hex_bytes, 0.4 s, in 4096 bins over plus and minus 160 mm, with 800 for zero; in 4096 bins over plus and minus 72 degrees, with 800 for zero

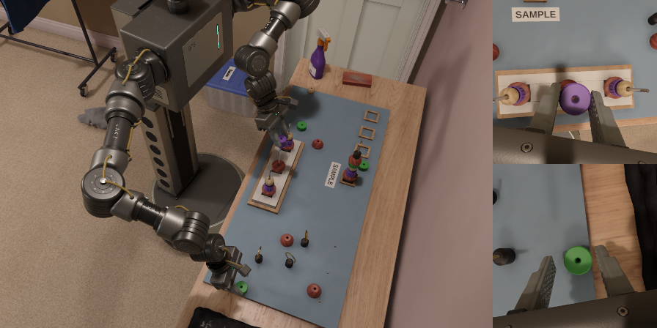R -15 1168 431, 41 91 -11, -27 1 -96, 47. L 112 1029 855, 34 91 -25, -59 0 -81, 32. Camera 1236, 0 81 59, 100 0 0

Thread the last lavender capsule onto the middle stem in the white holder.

7B47FD89F8008008009287C5806890800800800C00
